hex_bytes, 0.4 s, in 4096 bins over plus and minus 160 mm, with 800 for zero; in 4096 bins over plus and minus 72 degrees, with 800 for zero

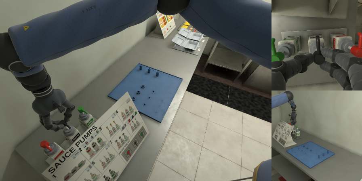R -321 517 287, -3 100 -6, -60 -6 -79, 12, tips 0 -16 175, 15 19 178, -15 17 177. Base. Camera 729, 0 74 67, 100 -1 0

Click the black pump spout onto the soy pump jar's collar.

7F9803859800800800FFF800800800800800800800800800800800800
